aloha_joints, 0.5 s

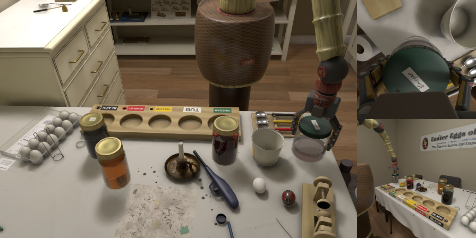R joints -5 44 34 71 0 30 54, 663 53 97, -1 0 -100, -76 -65 1, 111. Torso joints 358. Camera 1325 -535 837, -77 14 -63, 22 97 -6
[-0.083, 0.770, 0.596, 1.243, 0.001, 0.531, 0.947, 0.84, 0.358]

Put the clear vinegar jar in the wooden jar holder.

[-0.084, 0.724, 0.588, 1.268, 0.001, 0.563, 0.950, 0.75, 0.358]
